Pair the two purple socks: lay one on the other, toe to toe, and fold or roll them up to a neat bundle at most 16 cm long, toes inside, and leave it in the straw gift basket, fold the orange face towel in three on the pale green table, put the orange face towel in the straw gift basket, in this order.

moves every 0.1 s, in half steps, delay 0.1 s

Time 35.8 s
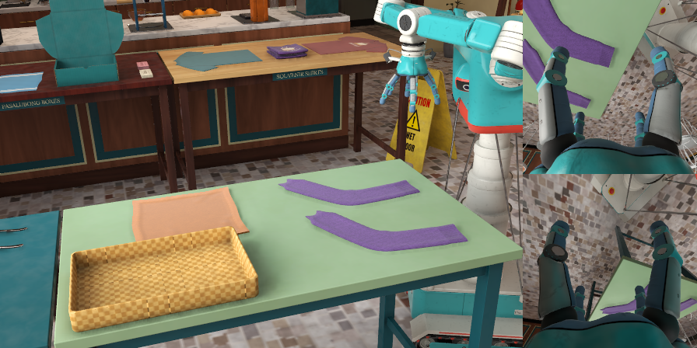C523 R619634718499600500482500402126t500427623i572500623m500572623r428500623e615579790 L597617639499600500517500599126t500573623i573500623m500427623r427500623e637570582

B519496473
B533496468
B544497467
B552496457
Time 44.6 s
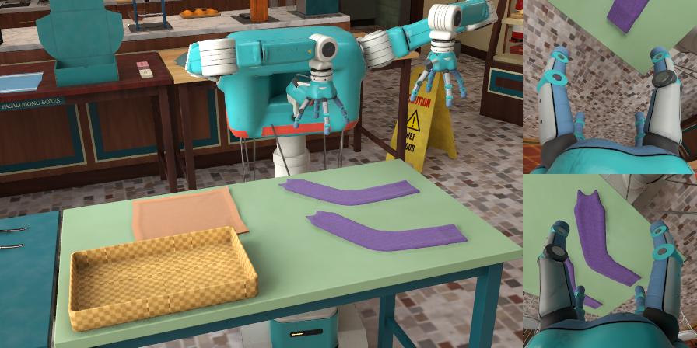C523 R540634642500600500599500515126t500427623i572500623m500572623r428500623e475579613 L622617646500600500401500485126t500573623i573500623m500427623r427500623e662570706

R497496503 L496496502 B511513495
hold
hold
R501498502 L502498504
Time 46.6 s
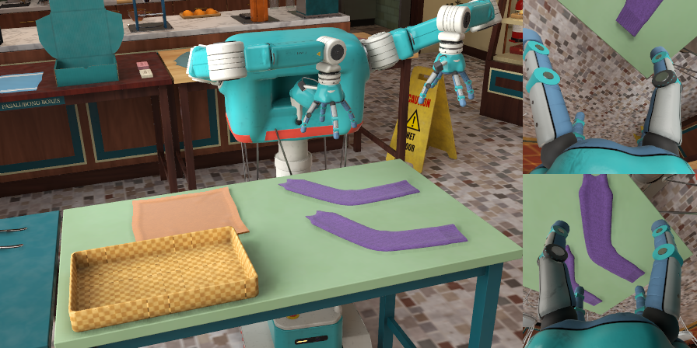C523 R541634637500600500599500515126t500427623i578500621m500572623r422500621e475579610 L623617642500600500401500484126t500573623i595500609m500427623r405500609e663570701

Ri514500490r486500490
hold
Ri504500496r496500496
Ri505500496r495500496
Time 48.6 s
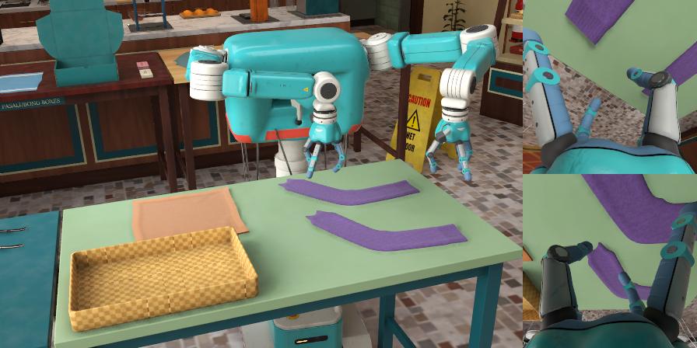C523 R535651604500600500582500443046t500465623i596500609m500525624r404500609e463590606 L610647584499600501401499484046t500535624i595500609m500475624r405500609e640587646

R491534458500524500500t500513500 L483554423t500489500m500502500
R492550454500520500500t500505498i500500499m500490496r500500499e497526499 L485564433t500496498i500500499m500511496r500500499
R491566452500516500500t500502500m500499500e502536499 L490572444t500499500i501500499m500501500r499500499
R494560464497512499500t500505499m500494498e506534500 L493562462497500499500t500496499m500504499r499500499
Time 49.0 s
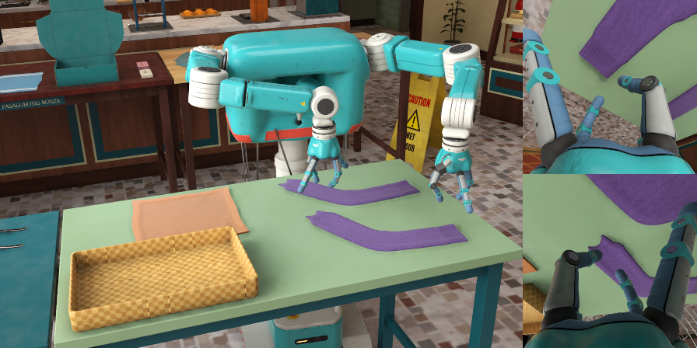C523 R533661594500600500570500429028t500477622i595500610m500518622r405500610e463596605 L607661567500600501401500484028t500524622i594500610m500482622r406500610e624598634

R496544480497510499500t500513495i499500500m500486493r501500500 L496546480t500487495i500500499m500514493r500500499
R500522494t500501500i503500497m500501500r497500497 L500524494t500497501i502500498m500498501r498500498
R500506500500502500500t500498502i506500495m500507503r494500495 Lt500497499i501500499m500505498r498500499
R498498501t500495503m500510504 L500496500t500504503i503500497m500491504r497500497
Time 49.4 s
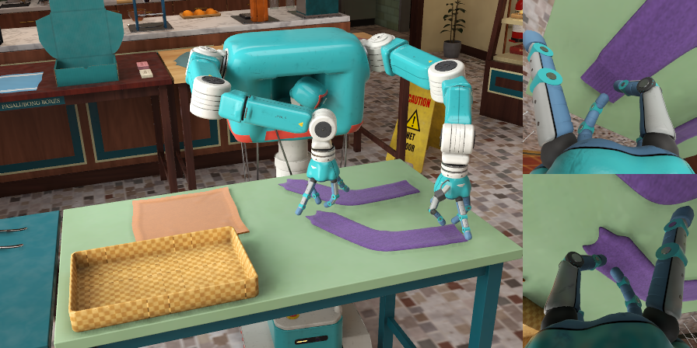C523 R532670590500600500566500425016t500483621i592500613m500513620r408500613e463600606 L606670563500600500401500484017t500517621i593500612m500487620r407500612e619603632

Ri503500497r497500497 Lr497500497
Ri502500498r498500498
hold
R501496502i502500498r498500498 Lt500501500
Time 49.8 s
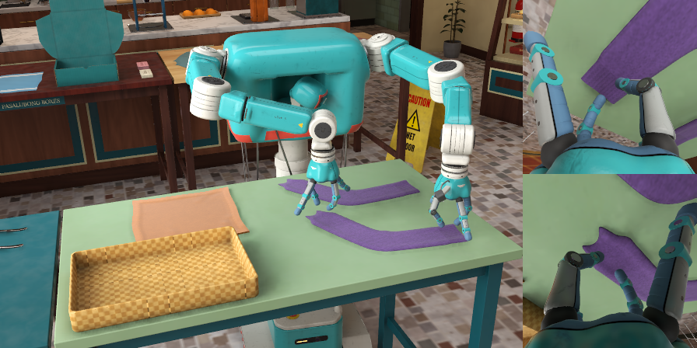C523 R532670590500600500566500425027t500480623i594500610m500520623r406500610e463600605 L606670563500600500401500484025t500520623i592500612m500481623r404500609e619603632

R501494502i503500497r497500497 L501494502
hold
L499494503
R499496503
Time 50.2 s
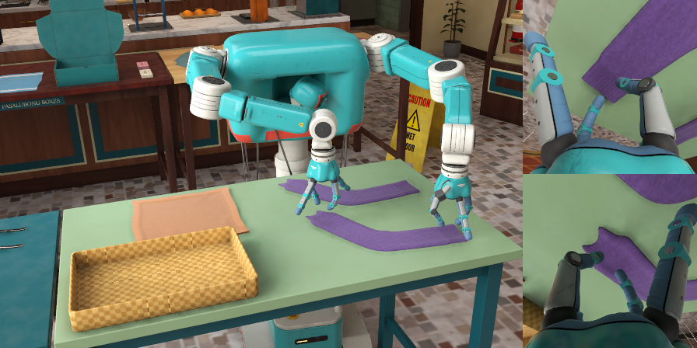C523 R532670590500600500566500425027t500480623i594500610m500520623r406500610e463600606 L606670563500600500401500484027t500520623i592500612m500480623r404500608e619603632

hold
R499502503 L503502501
R497516503 L507516501
R495528504 L510528503500502500500
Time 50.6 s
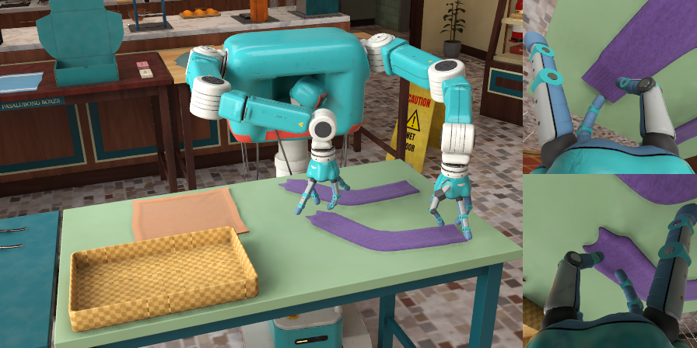C523 R532671590500600500566500425027t500480623i594500610m500520623r406500610e463601606 L607671563500600500401500484027t500520623i592500612m500480623r404500608e619604632

R496530502 L508532503
R496526502500498500500 L503526503
R497516503 L502514504
R499508503 L501506502
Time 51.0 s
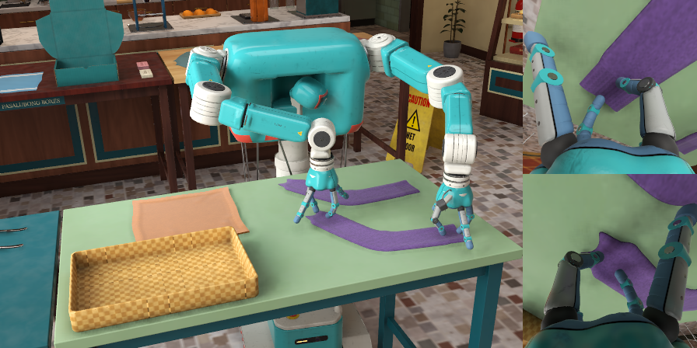C523 R531677590500600500566500425027t500480623i594500610m500520623r406500610e463605606 L608677563500600500401500485026t500520623i592500612m500481623r404500608e619607633

R503504501
R503502501 Lm500499501
R500500500 L502506504m500498501
hold
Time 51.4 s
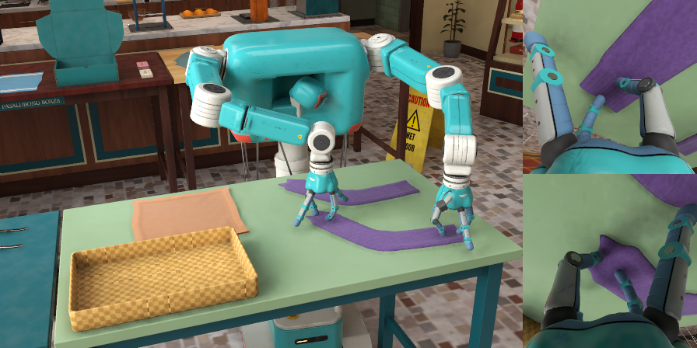C523 R531678590500600500567500425027t500480623i594500610m500520623r406500610e463605606 L608677563500600500401500485026t500520623i592500612m500481623r404500608e618607632

Lt500500501
Rm500501501
hold
Lt500501501
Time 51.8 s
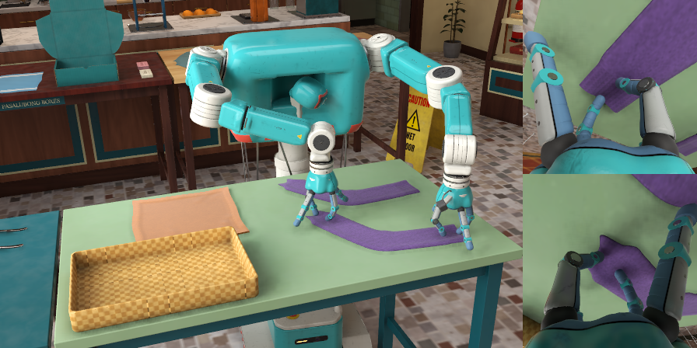C523 R531678590500600500567500425027t500480623i594500610m500520623r406500610e463605606 L608677563500600500401500485026t500520623i592500612m500480623r404500608e618607633

R501502502 Lm500498502
hold
Rm500502501 Lm500497502
R500504500
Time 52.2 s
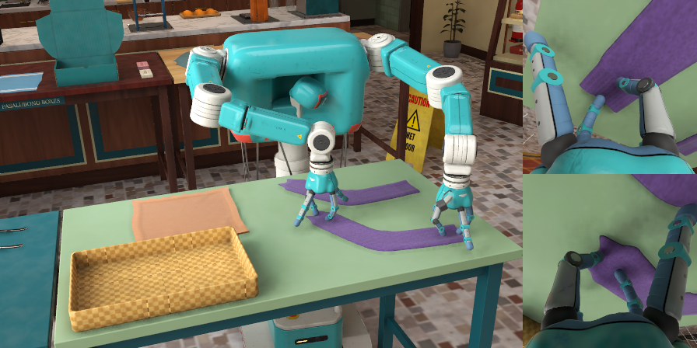C523 R531678590500600500567500425026t500480623i594500610m500519623r406500610e463605606 L608677563500600499401500485026t500520623i592500612m500481623r404500608e618607633

hold
hold
Lt500502500
Rm500503501 Lm500496501
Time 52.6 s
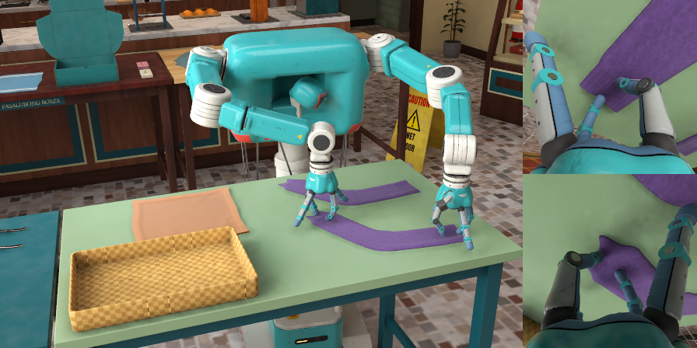C523 R531678590500600500567500425026t500480623i594500610m500519623r406500610e463605606 L608677563500600499401500485026t500520623i592500612m500481623r404500608e618607633

hold
Ri502500498m500502501r498500498 Lt500501501m500497502
Rt500505500m500497501 Lt500496501m500503501
hold
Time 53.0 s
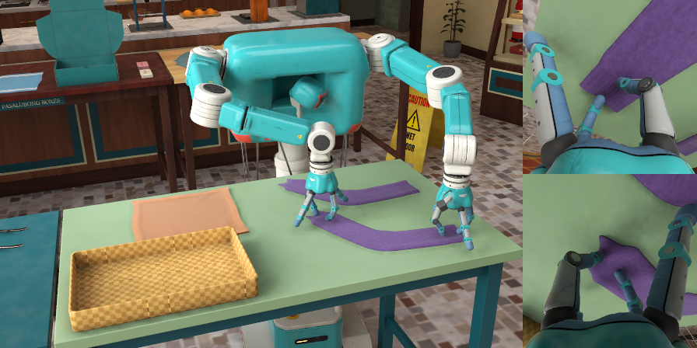C523 R531678590500600500567500425026t500480623i594500611m500519623r406500611e463605606 L608677563500600499401500485026t500520623i592500612m500481623r404500608e618607633

Rt500505500m500496500 Lt500495500m500505500
R499504503t500505500m500495500 Lt500494500m500505500
Rt500504500 Lt500495500m500505500
Rt500504500m500496500 Lt500495500m500504500
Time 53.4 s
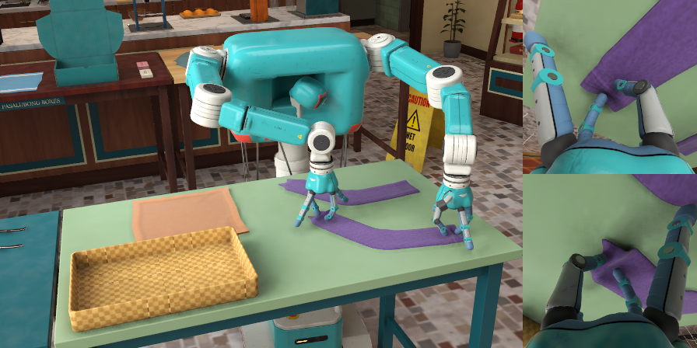C523 R531678590500600500567499425014t500487623i594500611m500514623r406500611e463605606 L608677563500600499401500485013t500513623i592500612m500487623r404500608e618607633

Rt500504500m500496500 Lt500495500m500504500
Rt500504501m500496501 Lt500496500m500504500
Rt500504501m500496501 Lt500496500
Rt500504500m500496500 Lt500496500m500504500
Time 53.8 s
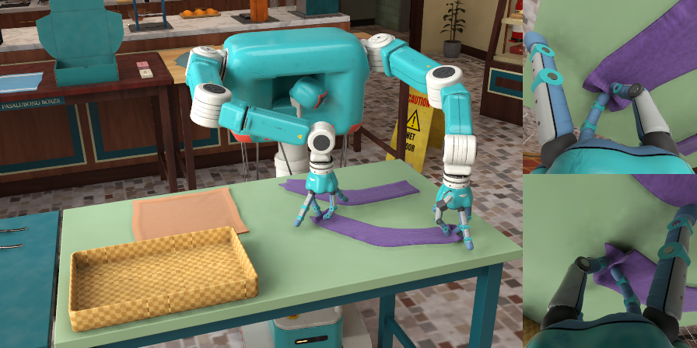C523 R531678590500600500567499425005t500492623i594500611m500510623r406500611e463605606 L608677563500600500401500485003t500508623i592500612m500491623r404500608e618607633

Rt500505500m500495500 Lt500501500
Rt500506500m500495500 Lm500503500
Rt500504499m500499499 Lt500489493i503500498m500515491r502500502
Rt500513492i501500499m500482489r499500499 Lt500479487i501500500m500526480r505500504
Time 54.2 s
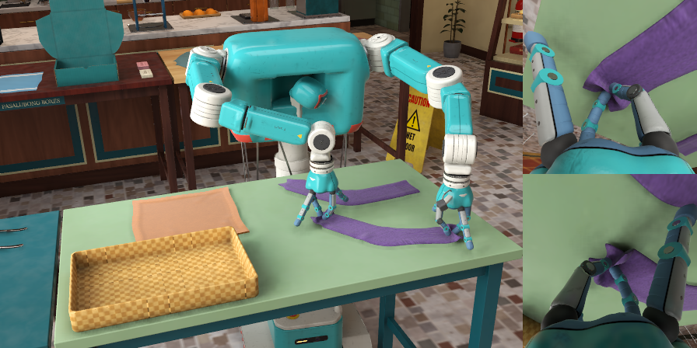C523 R531678590500600499567499425000t500495625i594500611m500509625r406500611e463605606 L608677563500600499401500485002t500508623i592500612m500493623r404500608e618607633

Rt500523483i499500501m500469476r501500501 Lt500473480i497500502m500532470r505500504
Rt500528477i496500503m500462466r504500503 Li494500505r505500504
Ri495500504m500462467r505500504 Li494500504r505500504
Ri495500504r505500504 Li497500502r505500504
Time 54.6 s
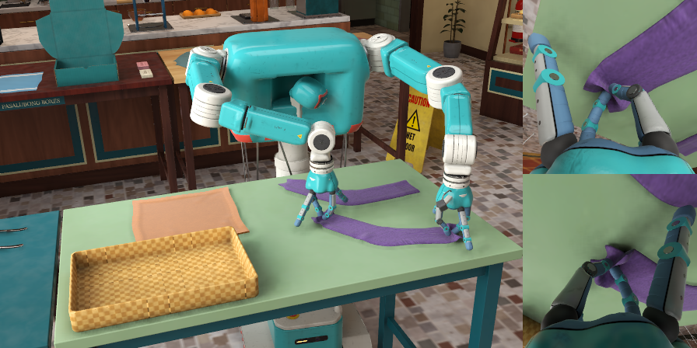C523 R531678590500600500567499425000t500496624i591500613m500509624r409500613e463605606 L608677563500600499401500485000t500507623i588500615m500494622r409500613e618607633

Ri495500504r505500504 Li498500501r506500504
Li496500503r506500504
Li495500503r506500504
R497494503 L500494506i497500502r506500503
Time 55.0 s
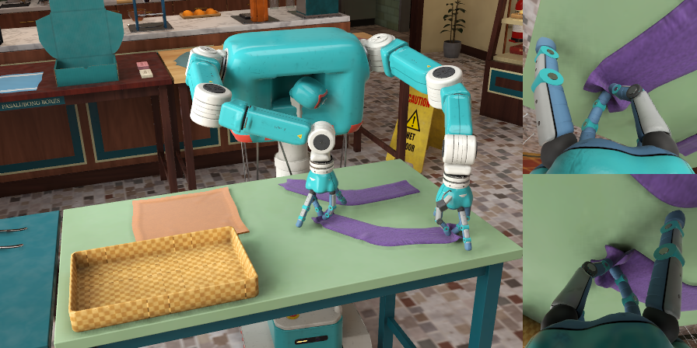C523 R531678590500600499567499425000t500496624i586500617m500509624r414500617e463605606 L608677563500600499401500485000t500507623i584500618m500494622r416500618e618607633

R496476506 L496476510502498499500i499500500
R497448510501498502500 L489444515500496500500i499500500r503500502
R495420513 L480414525500496500500r504500502
R493408520500496500500 L478404535500496500500i497500502
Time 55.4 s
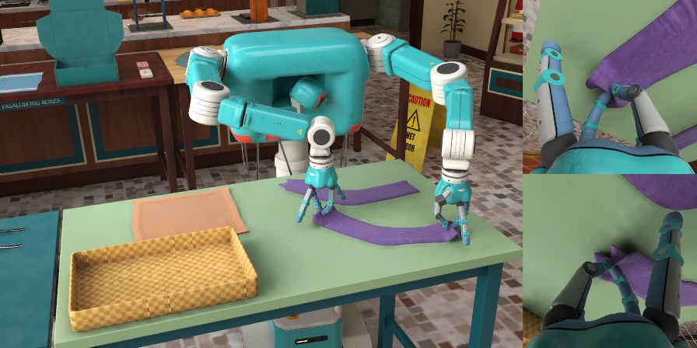C523 R530671591500600500567500426000t500496624i585500617m500509624r415500617e461599605 L606669565500600500401500483000t500507623i581500619m500494622r421500620e625600635

R489408526 L473410546500494500500i496500502r501500500
R479420539503494501500e472448501 L469426560502492499500r501500500
R466436555503490501500 L465446577502490499500i499500500r501500500
R456462568501488502500 L463470589501490502500i499500500
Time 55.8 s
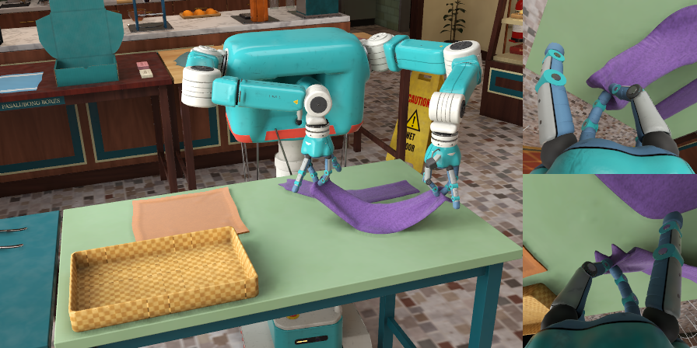C523 R527652599500600501570501429000t500496624i585500617m500509624r415500617e455589605 L600652577501600500402501478000t500507623i577500621m500494622r424500621e634588641

R452488574500488500500 L463490595501490502500i498500501
R455510579500490500500 L465508599501490502500
R460524581500490500500 L469516597500490500500
R473536580503492501500 L479528595502492499500e529494529
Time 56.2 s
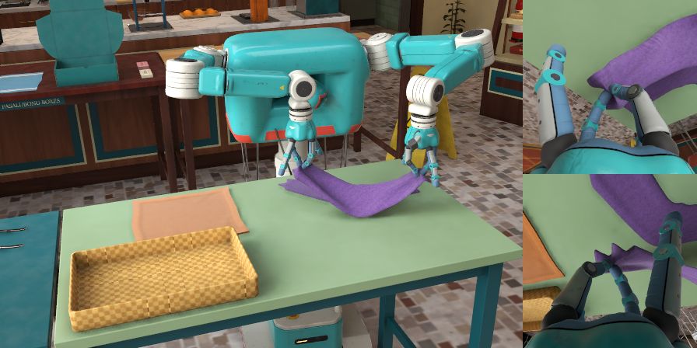C523 R517651615500600500576500435000t500496624i585500617m500509624r415500617e446588606 L592651598500600500404500470000t500507623i576500622m500494622r425500622e643585649

R486546577 L490542593503496501500
R498554574 L503554585
R504558572 L511564580
R505556565 L514562572
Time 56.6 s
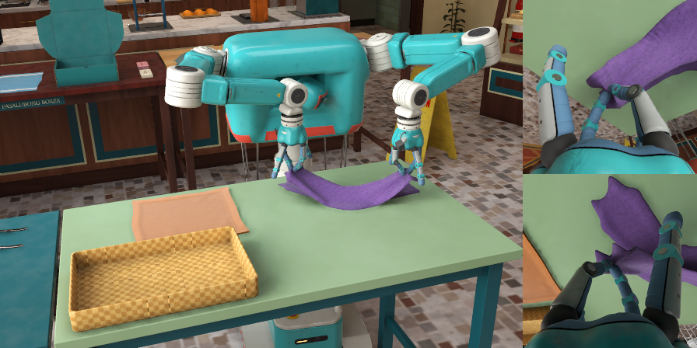C523 R515663632499600501578501437000t500496624i585500617m500509624r415500617e451596605 L591662617500600501405501468000t500507623i575500622m500494622r425500622e650588655

R505548554 L512552560
R505536543 L509540548
R503526533 L506530536
R502516521e515506500 L504516520
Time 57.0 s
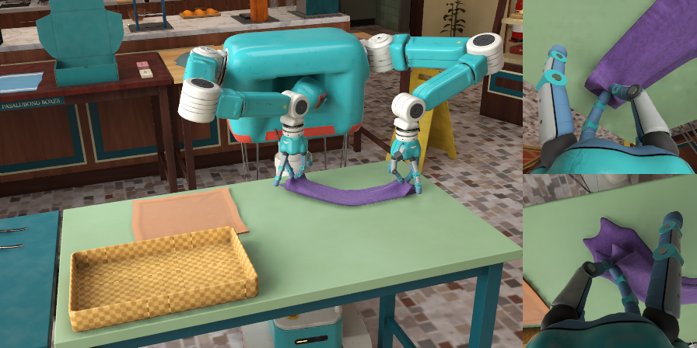C523 R516673643499600501578501437000t500496624i585500617m500509624r415500617e458603605 L594673629500600501405501468000t500507623i575500622m500494622r425500622e653593659

Re509498501 L501504508
hold
L501498502
hold
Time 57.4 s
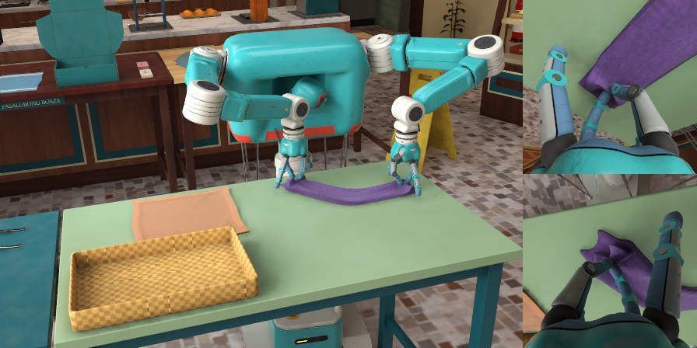C523 R517674644499600501578501437000t500496624i585500617m500509624r415500617e459603605 L594674631500600501405500468000t500507623i575500622m500494622r425500622e654594660

hold
hold
L500498500
hold
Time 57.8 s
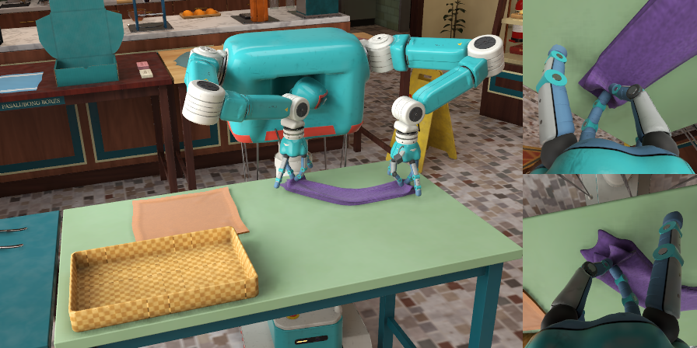C523 R517674644499600501578501437000t500496624i585500617m500509624r415500617e459603605 L594675631500600501405501468000t500507623i575500622m500494622r425500622e654594660

hold
hold
hold
hold
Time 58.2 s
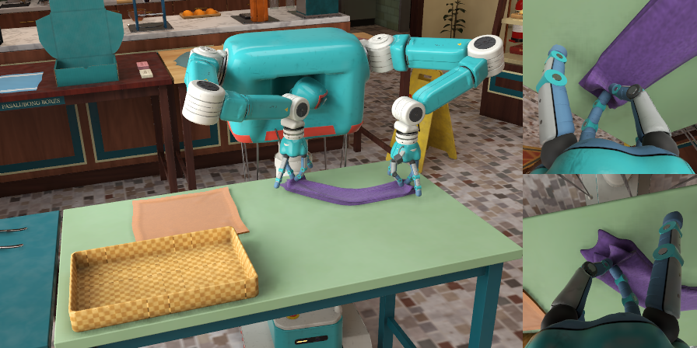C523 R517674644499600501578501437000t500496624i585500617m500509624r415500617e459603605 L595675631500600501405501468000t500507623i575500622m500494622r425500622e654594660

hold
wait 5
Rt500527478
R501496502t500519485i502500499m500471477r498500499 Lt500482486i504500498m500524479r496500498
R501494502t500496496i505500496m500496493r495500496 L501494502t500504497i511500494m500500495r487500493
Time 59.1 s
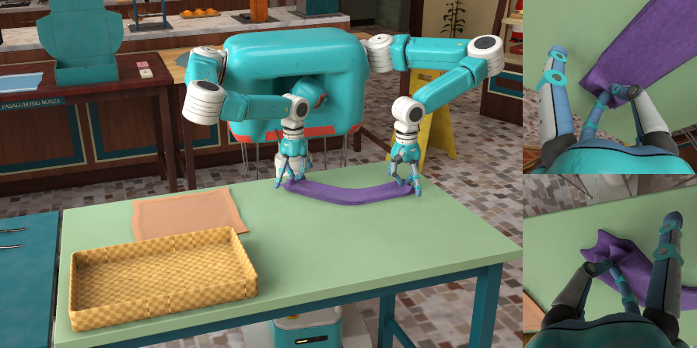C523 R517674644499600501578501437000t500496624i585500617m500509624r415500617e459603605 L595675631500600501405501468000t500507623i575500622m500494622r425500622e654594660

R500494500t500477499i509500492m500521499r491500492 Lt500521500i517500490m500477501r481500488
R498492501497500499500t500469500i509500493m500528500r491500493 L498490501t500526501i515500490m500471502r485500491
R498488501i509500493m500528503r491500493 L496484500498500501500t500524502i510500493m500472503r490500492
R500484500t500488500m500514501 L493480499t500512501i506500495m500486501r495500496
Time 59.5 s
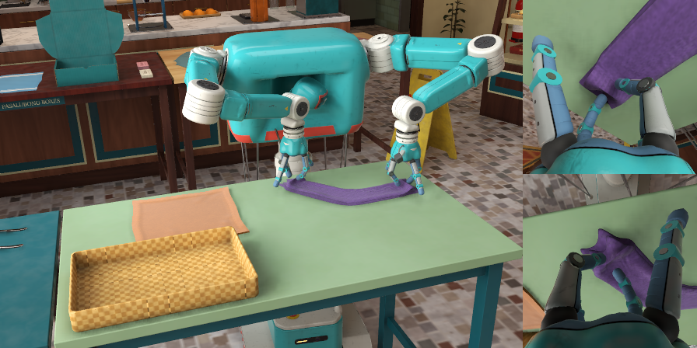C523 R516673644500600500578500437041t500472623i591500613m500526622r409500613e459602605 L594673631500600501405500468041t500528623i591500613m500474623r407500611e654593660

R502480499 L490480497t500504500m500495500
R503484497m500501500 L488484496i502500498
R500490496499500498500 L488490498
L493496499
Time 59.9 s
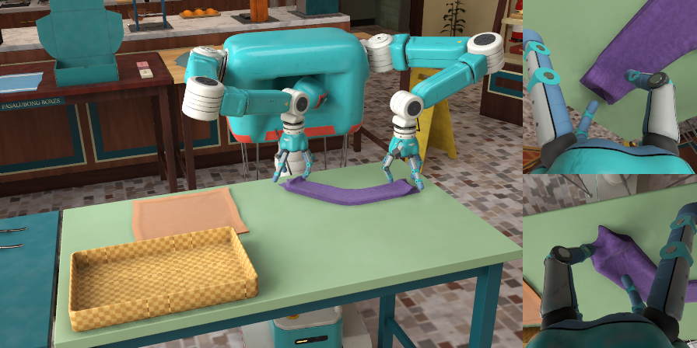C523 R517670643500600500578500437057t500465623i595500610m500535623r405500610e458600605 L592670630500600500405500468057t500535623i595500610m500465623r403500608e653592659

Li502500498
R501498502
hold
R501500502 L501500502
R501512502 L501512502
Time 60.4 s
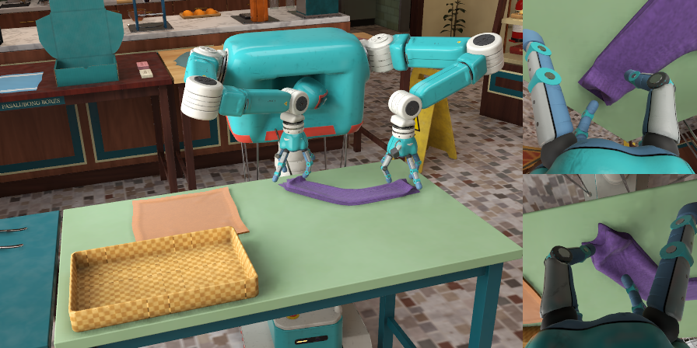C523 R517670643501600500578499437057t500465623i595500610m500535623r405500610e458600605 L592670630500600500405500468057t500535623i594500610m500465623r404500608e653592658

R501526502499498503500 L501524502
R501530502 L501528502
R501526502500500500500 L501526502498498501500
R501516502 L501518502
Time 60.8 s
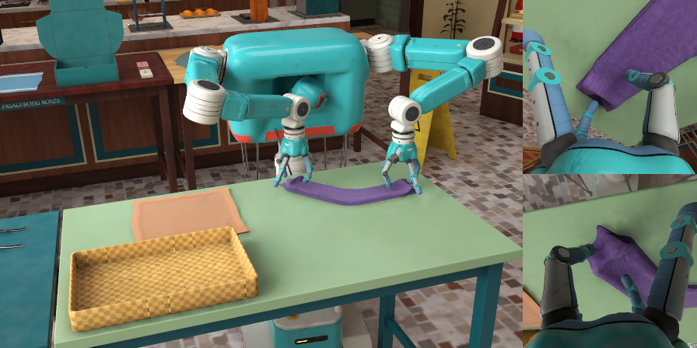C523 R517676643499600500578500438057t500465623i595500610m500535623r405500610e459604605 L592676630500600500405500468057t500535623i594500610m500465623r404500608e652596658

R500508500 L500508500
R500504500 L501504502
R500504500 L501504502
Lt500500501
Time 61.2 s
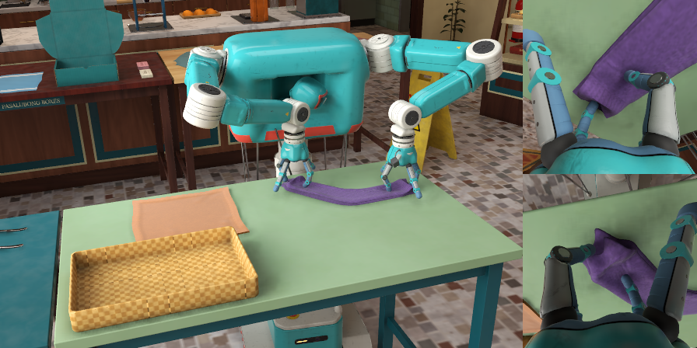C523 R517678643500600500578500437056t500465623i595500610m500535623r405500610e459605605 L592677630500600499406499467057t500535623i594500610m500465623r404500608e653596658

hold
Lm500501501
Rm500500501
Lt500501501
hold
R498502501 Lm500501500
R498504501m500501501
Lt500501500
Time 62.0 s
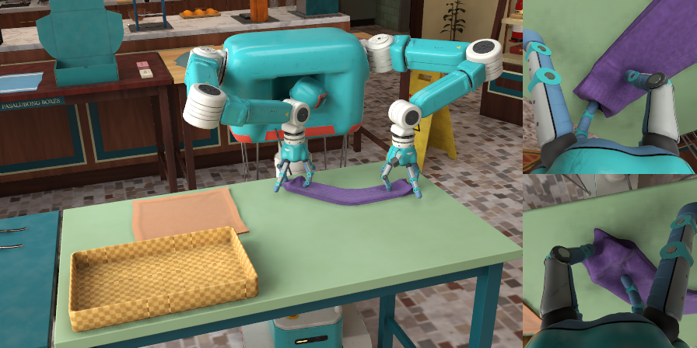C523 R517678643500600499578499438056t500465623i595500610m500534623r405500610e459605605 L592677630499600499406499467056t500534623i594500610m500465623r404500608e653596658

Lm500501500
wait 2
Rt500505500m500496501 Lt500496500m500505500
hold
Rm500496500 Lt500495500
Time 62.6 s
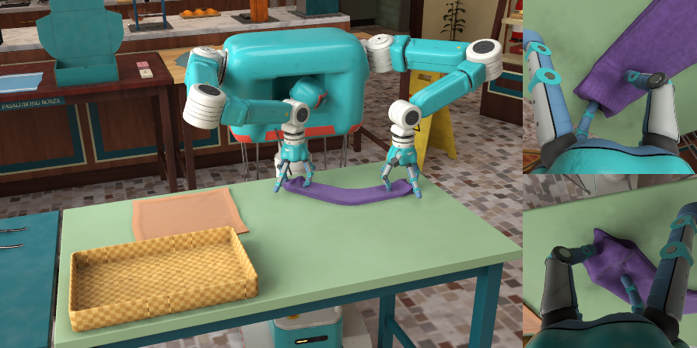C523 R517678643501600499578499438051t500469623i595500610m500533623r405500610e459605605 L592677630499600499406499467052t500533623i594500610m500468623r404500608e653596658

Rt500504500m500495500 Lt500495500m500505500
Rt500504500 Li502500498
Rt500504500 Lt500495500m500504500
Rt500504500m500496500 Lm500504500
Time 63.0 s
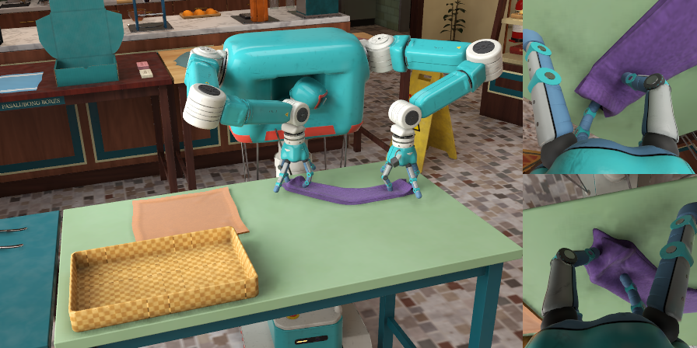C523 R517678643501600499578499438045t500473623i595500610m500531623r405500610e459605605 L592677629499600499406499467044t500529623i594500610m500472623r404500608e653596658

Rt500504500m500496500 Lt500495500m500504500
Rt500504500 Lt500495500m500504500
Rt500504500m500501500 Lt500501500m500504500
Rt500504500 Lm500504500
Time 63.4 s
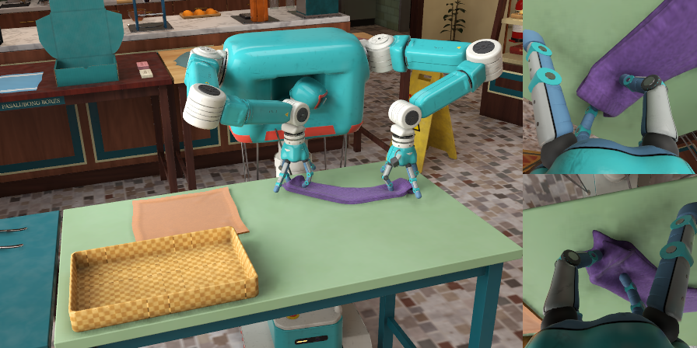C523 R517678643501600499578499438040t500478623i595500610m500531623r405500610e459605605 L592677629499600499406499467037t500526623i594500611m500476623r404500608e653596658

Rt500504500 Lm500504500
Rt500504500m500501501 Lm500504500
Rt500504500m500501501 Lm500504501
Rt500505500 L501504502m500504501
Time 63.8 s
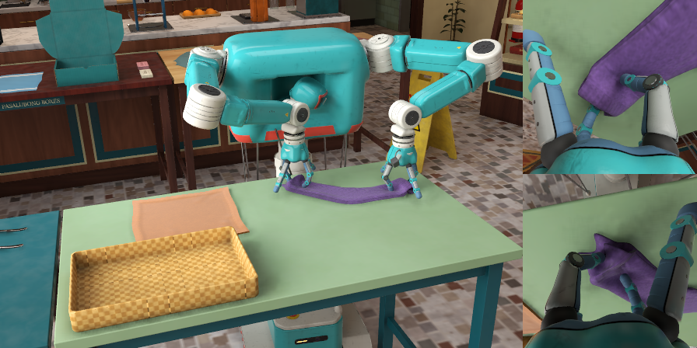C523 R517678643500600499578499438036t500483623i595500610m500532622r405500610e459606605 L592677630499600499406499467034t500528622i594500611m500481623r404500608e653596658

Rt500505500 Lm500504501
Rt500505500m500501501 Lm500505500
Rt500505500 Lm500505500
Rt500505500 Lm500505500
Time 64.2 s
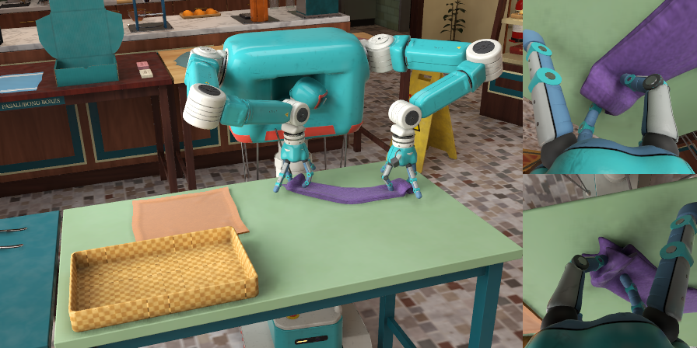C523 R517678643500600499578499438030t500489623i595500610m500532622r405500610e459606605 L592677630499600499406499467028t500528622i594500611m500486623r404500608e653596658

Rt500505500 Lm500504500
Rt500505500 Lm500504500
Rt500505500 Lm500504501
Rt500505500 Lm500504501
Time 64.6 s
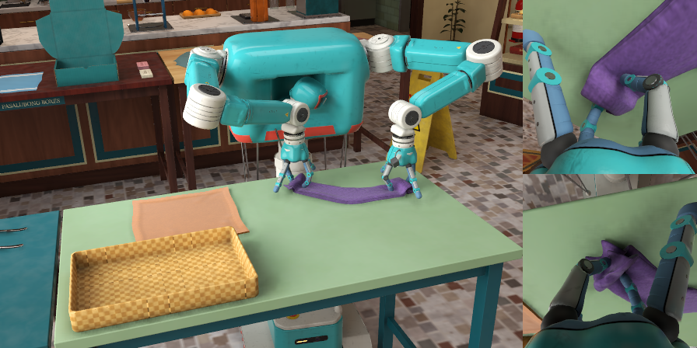C523 R517678643500600499578499438024t500495623i595500610m500532622r405500610e459606605 L592677630499600499406499467023t500528622i594500610m500491623r404500608e653596658

Rt500505500 Lm500505500
Lm500506502
Rt500510493i499500500m500485496r501500500 Lm500506502
Rt500518485i497500502m500471488r503500502 Lm500506501
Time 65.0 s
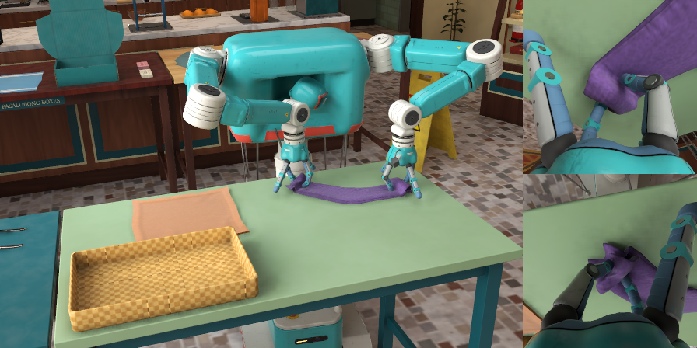C523 R517678643500600499578499438016t500501622i595500610m500530622r405500610e459606605 L592677630500600499406499467016t500528623i594500610m500499624r404500608e653596658

Rt500522480i495500504m500463480r505500504 Lt500490497i501500499m500513489r502500502
Rt500516486i495500504m500471483r505500504 Lt500479491i498500501m500524476r505500504
Ri497500502m500472484r503500502 Lt500473486i496500504m500529467r505500504
Ri498500502r502500502 Li495500504m500524475r505500504
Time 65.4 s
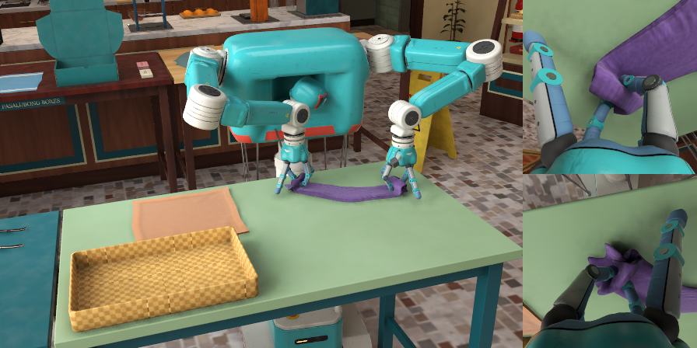C523 R517679643500600500578500437001t500507618i587500616m500522620r413500616e459606605 L592677629499600499406499467003t500525622i591500613m500509617r408500612e652596658

Li495500503m500523477r505500504
Rt500516486i499500500r501500500 Li496500503r505500504
Rm500471483 Li495500503r506500504
Ri497500502r503500502 Li495500503r506500504
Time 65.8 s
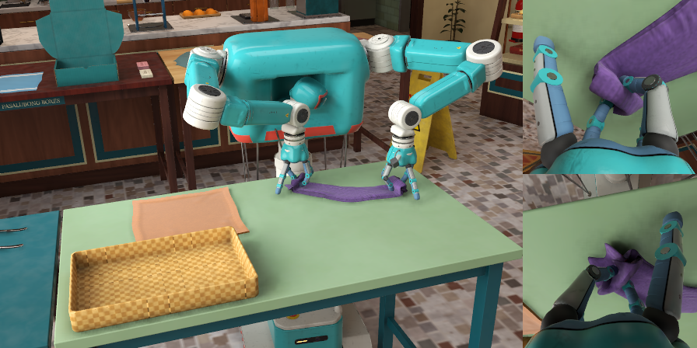C523 R517679643500600500578500438001t500507618i584500618m500522620r416500618e459606605 L592677629499600499406499467003t500525621i586500617m500509618r413500616e652596658

Rt500517486i495500503r505500503 Li497500502r505500503
Li496500502r505500503
Ri498500501r502500501
Rt500517485i499500500m500470482r501500500 Li498500501r503500502
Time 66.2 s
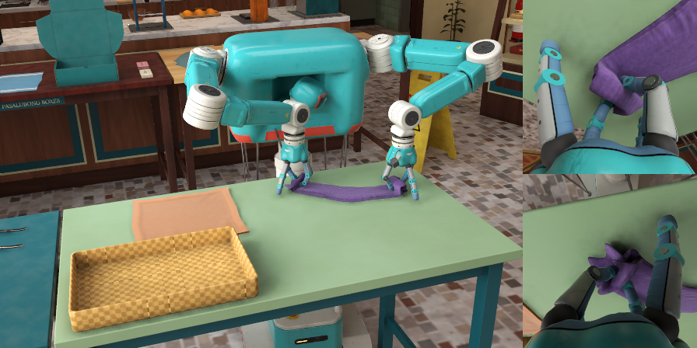C523 R517679643500600500578500438001t500508618i580500620m500522620r420500620e459606605 L592677629499600499406499467003t500525621i580500620m500509618r419500620e652596658

R500496500i499500500r501500500 Li497500501
R504482498500496500500i498500501r502500501 L503502503500500500500
R512466497500492500500i497500501r503500501 L503502503500500504500i497500501r500500499
R523442493500488500500i497500501r503500501 L503500503499500507500i497500501r499500499
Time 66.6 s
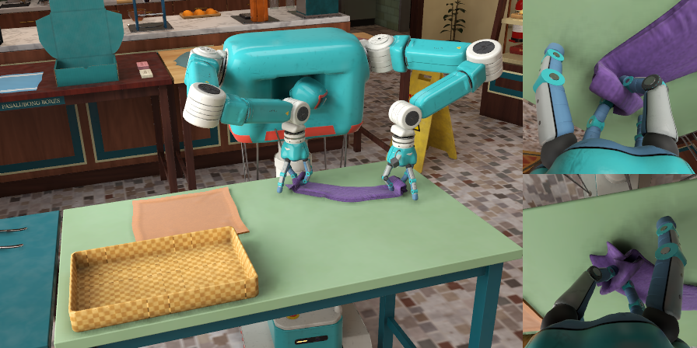C523 R518675643500600500580500440001t500508618i578500621m500522621r422500621e460603605 L592677629497600498406497467003t500525621i577500621m500509618r421500621e653596659

R532426489500484500500 L505498502497500510500r500500499
R543432484500480500500i499500501r501500501 L503498503496500512500r503500501
R555448482501476502500 L502498504495500513500
R564464478500470500500 L501496502495502513500r503500502
